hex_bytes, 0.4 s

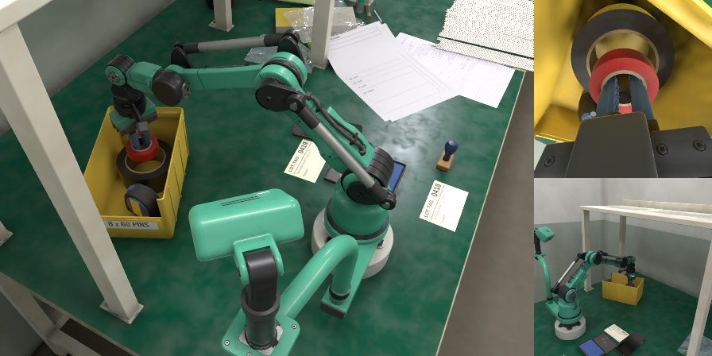R -242 676 665, 0 100 0, 78 0 63, 11. Camera 766, 0 76 65, 100 0 0

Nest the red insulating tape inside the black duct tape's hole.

80180387D80080181ED0D
